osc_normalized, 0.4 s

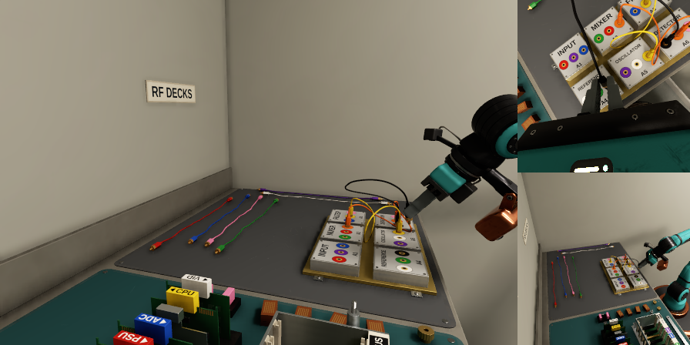R 457 22 133, 57 -26 -78, -40 -91 1, 12. Base. Camera 520 740 342, 35 -92 -19, -93 -35 -1

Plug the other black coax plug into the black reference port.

[0.017, -0.028, -0.319, -0.067, -0.141, 0.011, 0.99, 0.000, 0.000, 0.000]
